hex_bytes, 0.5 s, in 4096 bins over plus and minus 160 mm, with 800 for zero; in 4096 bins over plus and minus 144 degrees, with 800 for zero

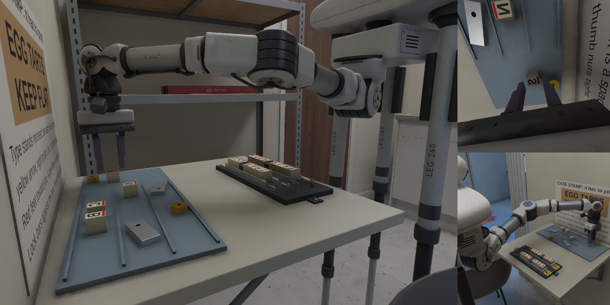R -273 142 606, 0 100 0, -87 0 -50, 35. Base. Camera 194, 0 20 98, 100 2 0

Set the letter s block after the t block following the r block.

80A7FE8B7800800800D86800800800
